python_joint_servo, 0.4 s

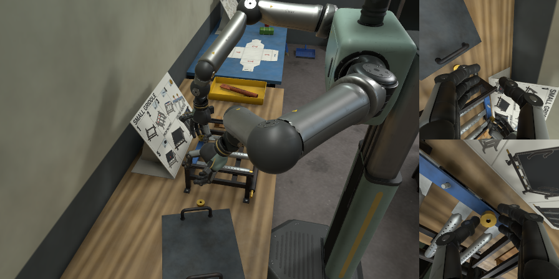R joints 99 4 -132 79 -51 16 -148, 568 -47 112, 0 -1 -100, 71 -71 1, 34, tips 0 -26 145, 23 24 147, 0 25 147, -23 24 146. L joints 99 59 -123 131 -47 -47 -42, 516 251 193, 61 -1 -79, 78 -17 60, 35, tips 0 27 145, 23 -25 147, 0 -25 147, -23 -25 147. Torso joints 814. Base. Camera 286 985 933, 18 -76 -62, -97 -23 -1
right.servo_j([1.728, 0.064, -2.299, 1.372, -0.896, 0.281, -2.581])
right.gripper.move(0.034)
right.move_thumb(0.000, -0.026, 0.145)
right.move_index(0.023, 0.024, 0.147)
right.move_middle(0.000, 0.025, 0.147)
right.move_ring(-0.023, 0.024, 0.146)
left.servo_j([1.729, 1.029, -2.153, 2.289, -0.823, -0.819, -0.736])
left.gripper.move(0.035)
left.move_thumb(0.000, 0.027, 0.145)
left.move_index(0.023, -0.025, 0.147)
left.move_middle(0.000, -0.025, 0.147)
left.move_ring(-0.023, -0.025, 0.147)
torso.move(0.814)
base.move(0.000, 0.000, 0.000)

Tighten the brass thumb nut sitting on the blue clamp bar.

right.servo_j([1.727, 0.064, -2.299, 1.371, -0.897, 0.281, -2.580])
right.gripper.move(0.024)
right.move_thumb(0.000, -0.021, 0.145)
right.move_index(0.023, 0.020, 0.147)
right.move_middle(0.000, 0.021, 0.147)
right.move_ring(-0.023, 0.021, 0.146)
left.servo_j([1.728, 1.028, -2.153, 2.289, -0.824, -0.819, -0.735])
left.gripper.move(0.034)
left.move_middle(0.000, -0.026, 0.147)
